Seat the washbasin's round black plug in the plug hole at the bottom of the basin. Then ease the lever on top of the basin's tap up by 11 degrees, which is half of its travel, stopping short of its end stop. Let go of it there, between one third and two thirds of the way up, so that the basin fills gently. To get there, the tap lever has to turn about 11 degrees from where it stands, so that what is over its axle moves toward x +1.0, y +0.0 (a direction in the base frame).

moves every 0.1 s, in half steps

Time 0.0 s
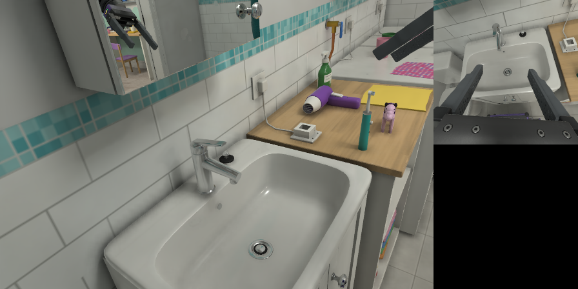C529 R564536374434564540568529567080e683516311

R500500500500500500466
R494508508
R482518520500502497500
R467532535502502493500
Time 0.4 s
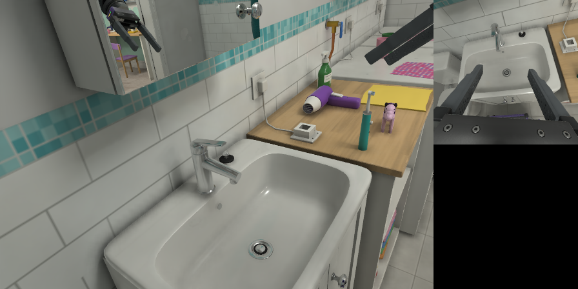C529 R561539377435565540569528567080e681515312

R452546549502502490500
R445556560502504490500
R442560562504504492500
R442560562504504492500
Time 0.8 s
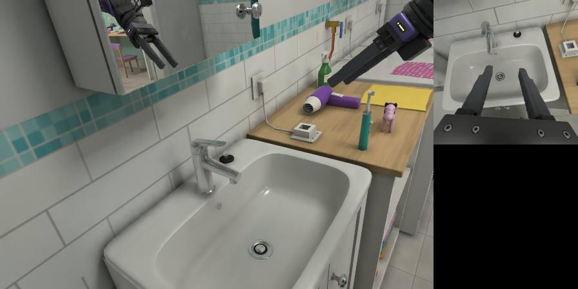C529 R549551390441568542572521566046e667504320

R442560565502504490500
R441558564502504490500
R441558564504504492500
R441558564504504492500
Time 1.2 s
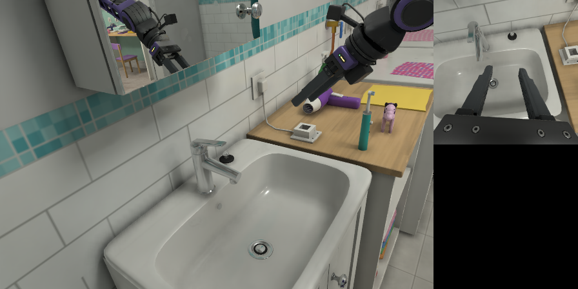C529 R536564403447572545575515565046e646497330

R439560565501504492500
R441560564501504492500
R441560564501504492500
R441560564501504492500
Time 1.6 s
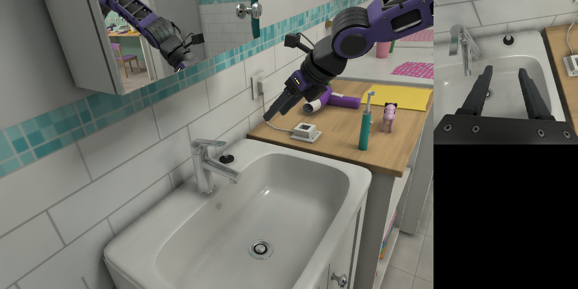C529 R523577417453575546577510563046e628501344

R441562564501502492500
R441562564502502493500
R441562564502504493500
R441566564501504492500
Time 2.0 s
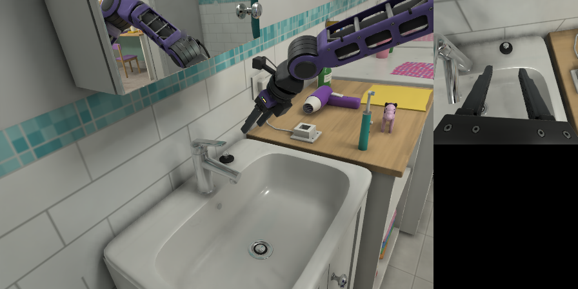C529 R510590431458578547579505562046e612513359

R444568561499502493500
R448568560501502494500
R452566555501502494500
R463554543501502494500
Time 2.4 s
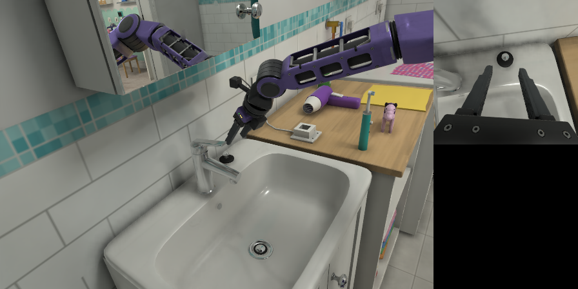C529 R499604443463580547579501561046e598530368

R476542530
R485524517
hold
hold
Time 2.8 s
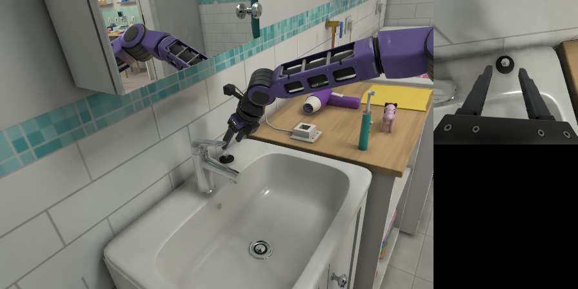C529 R496608446464580548580500560046e592537370

hold
R500502503
R495512507
R490524513
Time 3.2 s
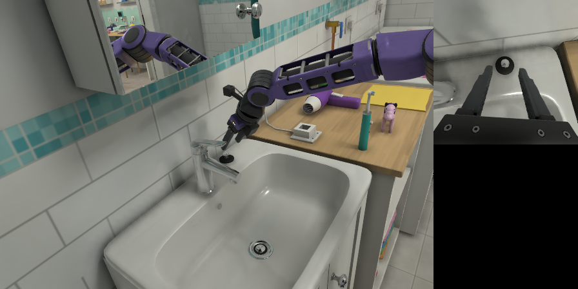C529 R495610447464580548580500560046e591538371

R485534520
R482536520
R484532518
R488526517
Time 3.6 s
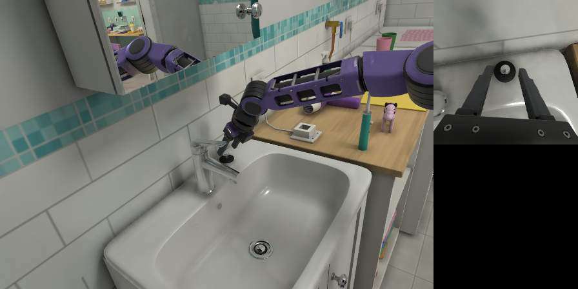C529 R492617451464580548580500560046e586546372

R490522513
R493518511
R495512507
hold
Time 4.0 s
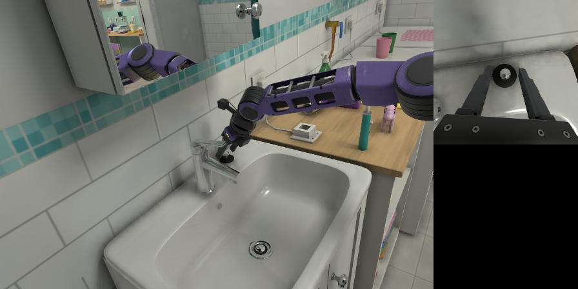C529 R491620453464580548580500560046e584551372

hold
R500500500500500500460
R500500500500500500460
R500500500500500500461
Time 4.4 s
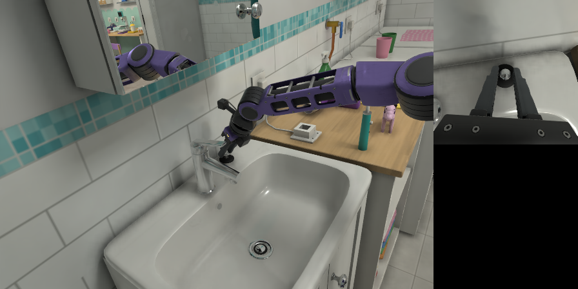C529 R490620453463580548580500560020e584551372

hold
hold
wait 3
R503480495
R510458487
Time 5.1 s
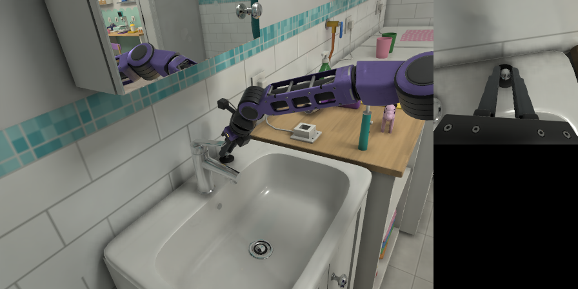C529 R491619453464580548580500560019e584550372

R523448468
R541456449500498500500
R555472432500496500500
R562494421499496498500e575432485
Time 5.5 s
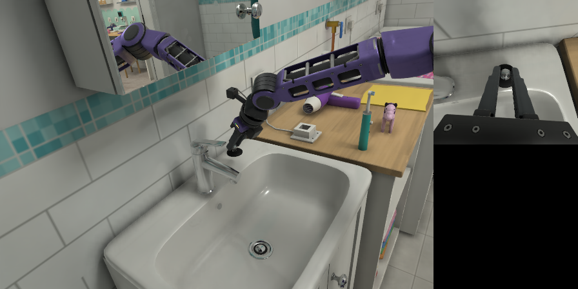C529 R499610443463579548579500561019e596534370

R564514417499496498500e566440480
R560528415500496500500
R552544419499496498500
R549556421499496498500e540486496
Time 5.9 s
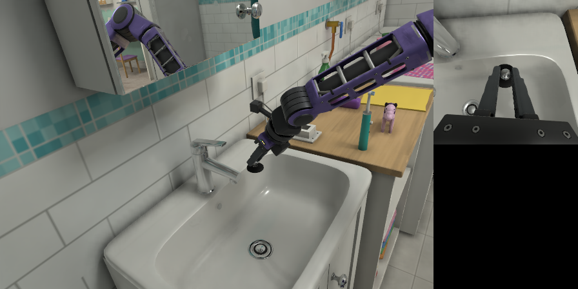C529 R512615425462579547577499564019e607522365

R542564425e538508508
R536568427498496501500e530518512
R530570432
R529564440500498500500
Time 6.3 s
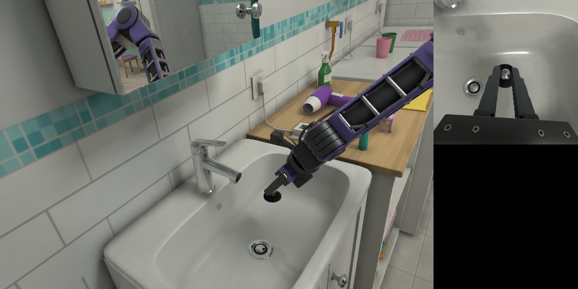C529 R521630409460580545575500566019e614525368

R520550455500498500500
R513532471
R507516487
hold
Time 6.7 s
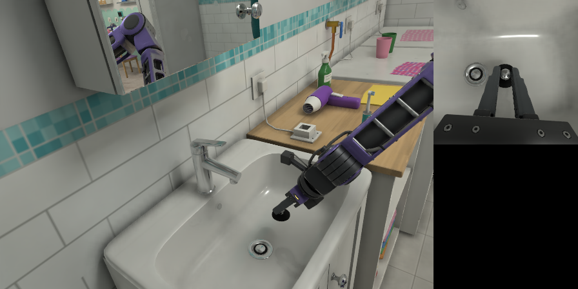C529 R524638402460580545575500566019e617531370

R500500500
hold
R497500500
R488506492
R473512483
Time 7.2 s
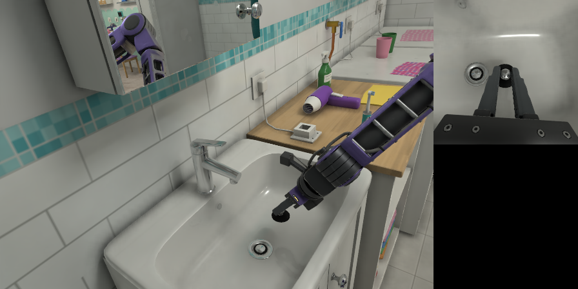C529 R523638401460580545575500566019e616531371

R456520471
R444526463
R443530461
R452532469
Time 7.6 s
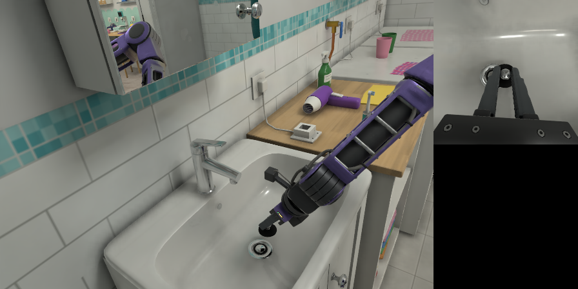C529 R512644394460580545575500566019e606538373

R471538480
R485542491
R495536497
R499526498
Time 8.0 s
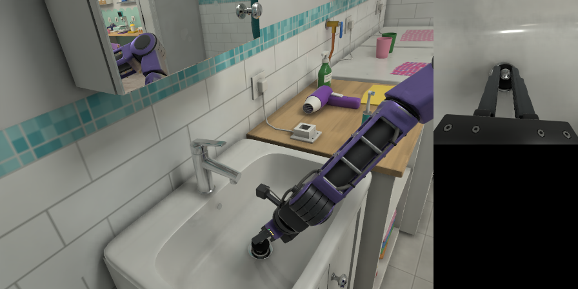C529 R508652391460580545575500566019e601546376

R500518500
R500516500
hold
hold
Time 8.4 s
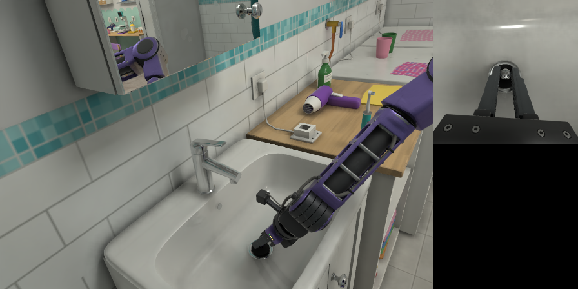C529 R508655391460580545575500566019e600549376

hold
R500502500
R500506500
R500508500
R500500500
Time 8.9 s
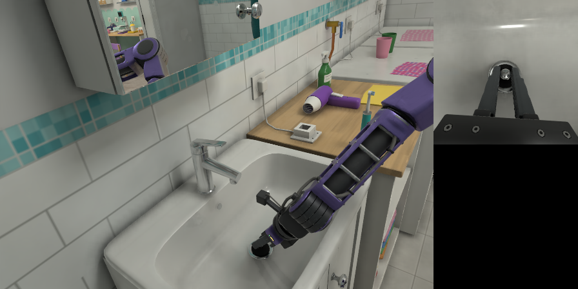C529 R508656391460580545575500566019e600550376

hold
hold
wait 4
R502500499500500500523
hold
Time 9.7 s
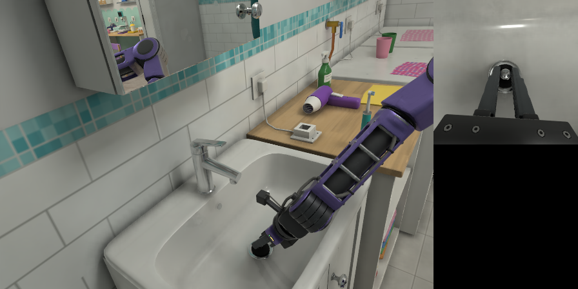C529 R508656391460580545575500566022e600549376

hold
hold
hold
hold
R505480496500500500510
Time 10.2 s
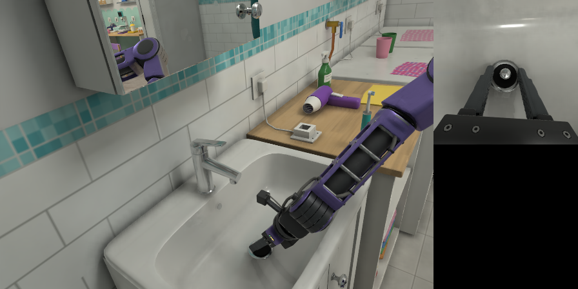C529 R508656391460580545575500566042e600549376

R509458492
R512434490501498502500
R516416487503498503500
R514402489505496503500
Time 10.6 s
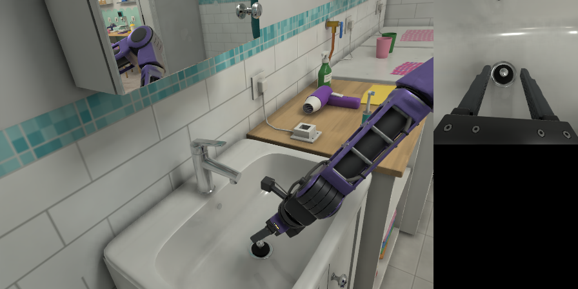C529 R510642389459579545574501567052e605538373

R508398494507494505500
R502394499509492508500
R497394503510490512500
R495392504511488514500
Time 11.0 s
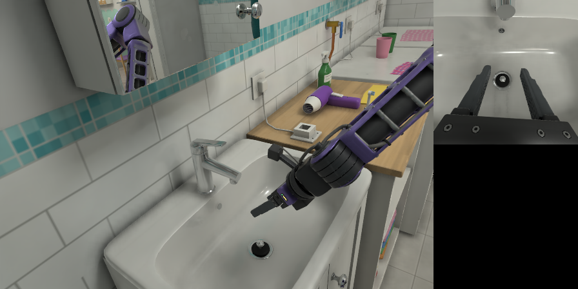C529 R511619388451573548570501571052e614522366

R494394505513488513500
R485396510512490511500
R477400519512490511500
R463414530510492512500
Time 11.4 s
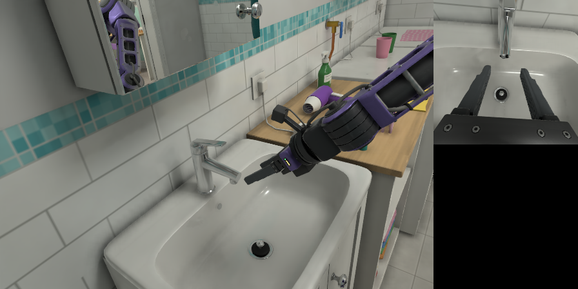C529 R508596391441564549564500577052e621511356

R455436537509496511500e488490492
R457460533506498508500e480498501
R469478525504500505500
R484492515503500503500
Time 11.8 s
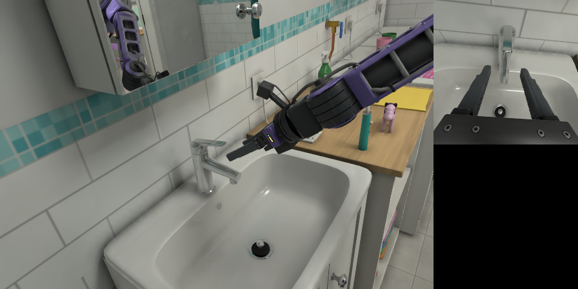C529 R500586397436558551563500578052e618510356

hold
hold
hold
R489500509
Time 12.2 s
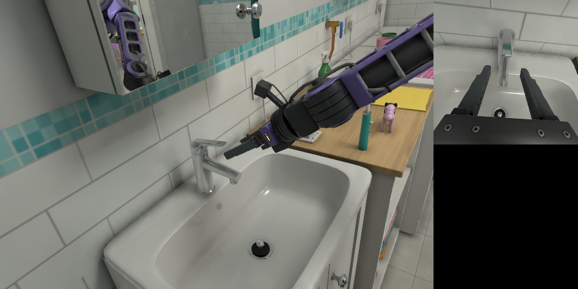C529 R499586398436557551562500578052e618510356

R474500519
R466502525
R466502528
R469502525
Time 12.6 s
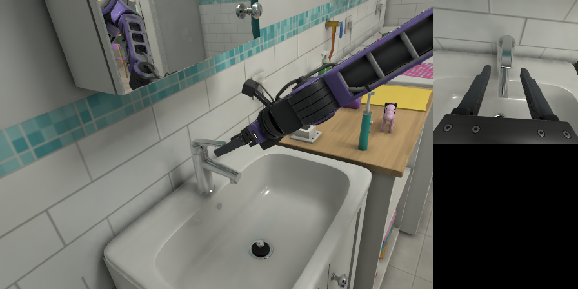C529 R492586403436557551562500578052e612513359

R477502519
R489500509500500500500
R497500503
hold
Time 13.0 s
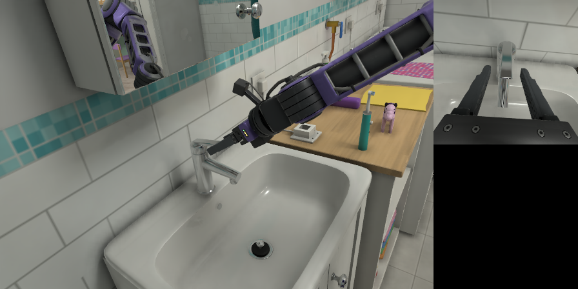C529 R489587405436557551562500578052e609514360

R500500500500500500460
R500500500500500500460
R500500500500500500460
R500500500500500500468
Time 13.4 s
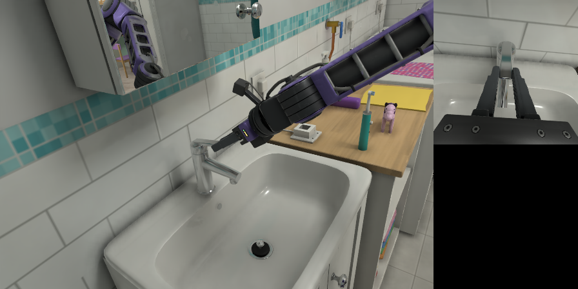C529 R489587406436557551562500578022e609514360

hold
hold
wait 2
R499498498497502497500
R500496500495502494500
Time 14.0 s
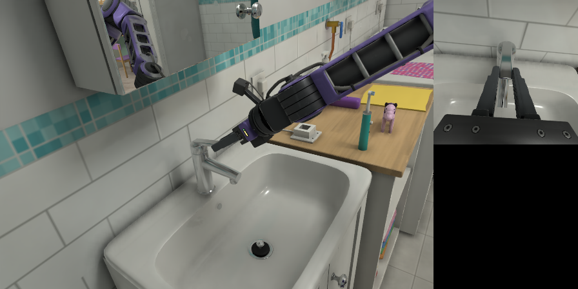C529 R489586406436558551562500578022e609514359

R498496501492502491500
R498494501493502488500e478480479
R498492501493502488500
R497492500493502488500e484492490
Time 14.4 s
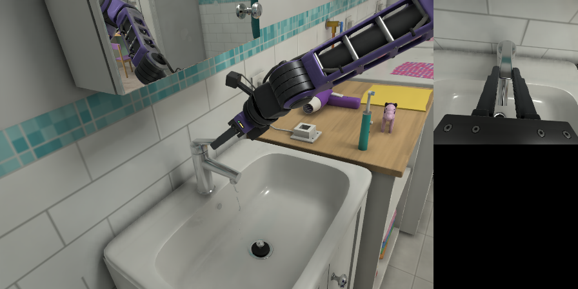C529 R489585406441565547562500578022e606510356

R496492501494502489500e486498496
R497492500494502492500e490502500
R497494500495500494500e491504502
R497496497496500495500e494502502
